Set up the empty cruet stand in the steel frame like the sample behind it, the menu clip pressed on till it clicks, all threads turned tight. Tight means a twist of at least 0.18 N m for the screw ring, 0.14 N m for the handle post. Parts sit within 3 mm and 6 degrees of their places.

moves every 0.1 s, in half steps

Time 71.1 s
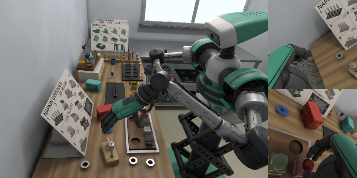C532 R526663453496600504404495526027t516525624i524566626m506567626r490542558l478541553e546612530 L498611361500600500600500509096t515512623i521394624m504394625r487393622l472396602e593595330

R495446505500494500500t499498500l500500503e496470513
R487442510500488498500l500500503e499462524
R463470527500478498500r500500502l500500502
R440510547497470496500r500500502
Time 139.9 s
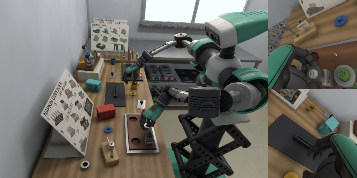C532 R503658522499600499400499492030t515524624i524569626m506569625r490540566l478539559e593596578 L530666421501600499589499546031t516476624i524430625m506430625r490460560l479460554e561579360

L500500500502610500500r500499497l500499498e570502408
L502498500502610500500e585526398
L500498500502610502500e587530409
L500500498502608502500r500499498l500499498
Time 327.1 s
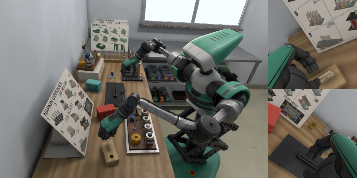C532 R500639511499600498401499486025t515527624i524567626m507567625r490540566l479539560e551614593 L482660393502600499594498535017t515469624i524437625m506437625r490460566l479461559e585632385

R493524553
R497522521 L500504498
hold
hold
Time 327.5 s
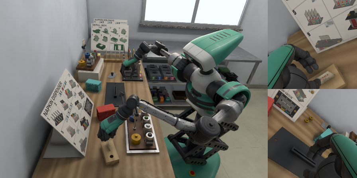C532 R499643518499600499401499487025t515527624i524567626m507567625r490540566l479539560e556620598 L481662393501600499594499535018t515470624i524437625m506437625r490460566l479461559e585633385

R502498500
hold
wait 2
R502498500
hold
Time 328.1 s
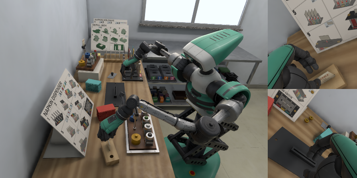C532 R499643518499600499401499487025t515527624i524567626m507567625r490540566l479539560e556620598 L481662393501600499594499535018t515470624i524437625m506437625r490460566l479461559e585633385

hold
hold
L500514500502498502500
L502530500t500497500i500502500m500502500
L502540500t500494500i500504500m500504500
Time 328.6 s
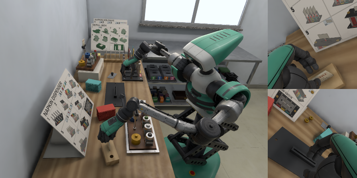C532 R499643518499600499401499487025t515527624i524567626m507567625r490540566l479539560e556620598 L481665393500600500593500536017t515469624i524437625m506437625r490460566l479461559e585635384

L502536500500498500500m500504500
R500498500 L500522502t500495500i500504500m500504500
Lt500495500i500504500m500504500
Lt500495500i500504500m500504500
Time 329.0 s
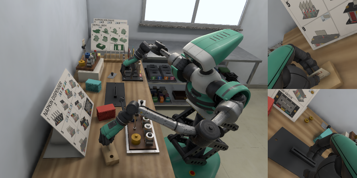C532 R499642518499600499401499487025t515527624i524567626m507567625r490540566l479539560e556620597 L481670393500600500593500537004t515462625i524443625m506443625r490460566l479461559e586637384

Lt500495500i500504500m500504500
Lt500500499i499505500m500505500
Lt500495498i499501499m500501499
Lt501490496i499502498m500502498r500500498l500500499
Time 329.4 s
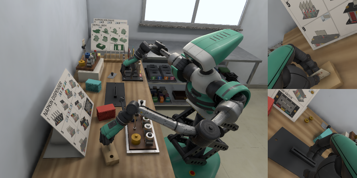C532 R499643518499600499401499487025t515527624i524567626m507567625r490540566l479539560e556620597 L481670393500600500593500537001t515462624i524445625m506445625r490460566l479461559e586637384

Lt502484495i499503498m500503497r500500497l500500497
Li499505498m500505497r500500497l501500497
Lt501488496m499506497r500500497
L500496500i498507498r500500497l501499498
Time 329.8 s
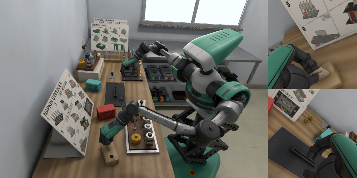C532 R499643518499600499401499487025t515527624i524567626m507567625r490540566l479539560e556620597 L481670393500600500593500537000t515459624i524444625m507444625r490460563l479460556e586637384

L500480500r500500497l500500498
L502458502r500500497l500500498
L514434516500504500500r500499497l500500498
L531420532500508500500
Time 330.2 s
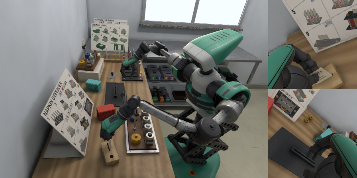C532 R499643518499600499401499487025t515527624i524567626m507567625r490540566l479539560e556620597 L483660395500600500594500535000t515459624i523444625m506444625r490459558l479460553e585634384

L552412554500512500500r500499498l500499498e516470482
L568410571500514500500e521466479
L576412581500518498500e518466483
L578412584502518498500r499499499l500499499
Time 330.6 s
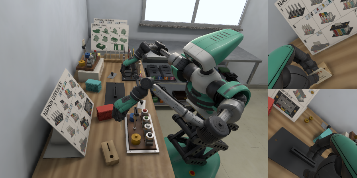C532 R499642518499600499401499487025t515527624i524567626m507567625r490540566l479539560e556619597 L497642410500600499597501525000t515459624i523444625m506444625r490459557l478459552e589628380

L578418584502518498500
L574422581502516498500
L564442568502514498500
L550468554502510498500
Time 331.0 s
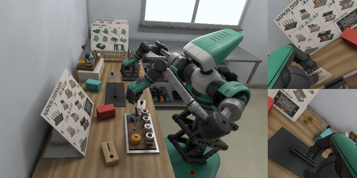C532 R499642518499600499401499487025t515527624i524567626m507567625r490540566l479539560e556620597 L510628425499600500599501515000t515459624i523444625m506444625r490458556l478458551e590623380

L528500530
L510520513500502498500
L502520502
L500508500
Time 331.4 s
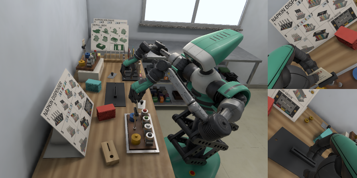C532 R499643518499600499401499487025t515527624i524567626m507567625r490540566l479539560e556620597 L513631428500600500599500514000t515459624i523444625m506444625r490458556l478458551e590624379

hold
hold
Le505496495
L504502499503500506500
L506504499505500509500
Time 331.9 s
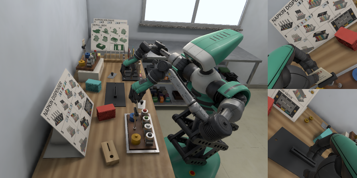C532 R499643518499600499401499487025t515527624i524567626m507567625r490540566l479539560e556620597 L513631428499600501599501513000t515459624i523444625m506444625r490458556l478458551e591624379

L506506497505500507500
L502508500503500504500
L500510500
L500512502
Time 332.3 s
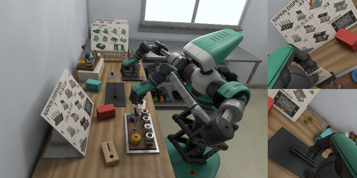C532 R499643518499600499401499487025t515527624i524567626m507567625r490540566l479539560e556620597 L513633428495600503599504514000t515459624i523444625m506444625r490458556l478458551e593627377

L500512500t500489496r500499499
L500512500
L500512500
L500510500
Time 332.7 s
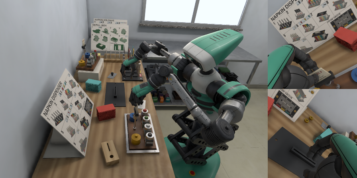C532 R499643518499600499401499487025t515527624i524567626m507567625r490540566l479539560e556620597 L513636428495600503599504514000t514459624i523445625m506444625r490457556l478458551e593628377

L502506500
hold
hold
hold
L500502500500502500500t501493498i500504499m500504499
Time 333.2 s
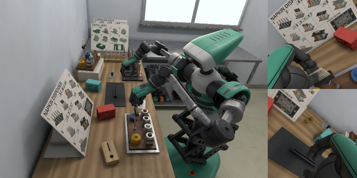C532 R499642518499600499401499487025t515527624i524567626m507567625r490540566l479539560e556620597 L513636428495600503599504514000t514459624i523445625m506444625r490457556l478458551e594628376

Lt500499500i500501500m500501500
L500500500500502500500t500501500i500499500m500499500
Lt500501500i499498500m500498500
Lt500501500i500498500m500497500
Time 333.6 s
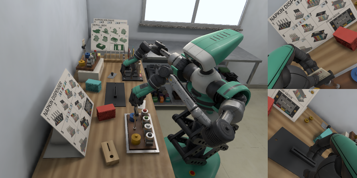C532 R499642518499600499401499487025t515527624i524567626m507567625r490540566l479539560e556620597 L513636428495600503599504512002t514461625i523444626m506443625r490457556l478458551e594629376

Lt500502500i500497500m500497500
Lt500506500i500496500m500496500r500501502l500501502
Li500497500m500498500r500501504l500501503
Lt501504500r500503505l501502506
